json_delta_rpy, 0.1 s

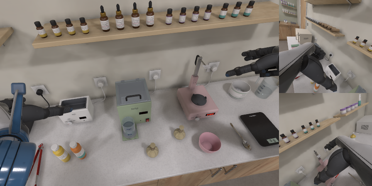R 706 -255 511, 65 43 -62, 56 -83 1, 133, tips 21 -12 176, 33 139 180, 9 145 178, -14 57 94, -30 55 85. L 621 469 523, 74 -21 -64, -31 -95 -5, 136, tips 21 12 176, 30 -145 178, 6 -145 178, -18 -146 173, -40 -144 147. Camera 286 204 887, 67 -8 -74, -16 -99 -3

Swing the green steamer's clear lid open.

{"right": {"position": {"x": 4.4, "y": 15.8, "z": -12.5}, "rotation": {"roll": 0.3, "pitch": -0.5, "yaw": 2.2}, "grip": 0.87, "thumb": {"thumb_x": 0.0, "thumb_y": 2.7, "thumb_z": -0.3}, "index": {"index_x": -0.1, "index_y": -1.8, "index_z": 0.0}, "middle": {"middle_x": -0.1, "middle_y": -3.9, "middle_z": 0.0}}, "left": {"position": {"x": 10.1, "y": -13.1, "z": -11.3}, "rotation": {"roll": 2.7, "pitch": -0.1, "yaw": -2.8}, "grip": 0.86, "thumb": {"thumb_x": 0.1, "thumb_y": -3.7, "thumb_z": -0.2}, "index": {"index_x": -0.1, "index_y": 3.3, "index_z": 0.0}, "middle": {"middle_x": 0.0, "middle_y": 4.0, "middle_z": 0.0}, "ring": {"ring_x": 0.1, "ring_y": 3.1, "ring_z": 0.0}}}
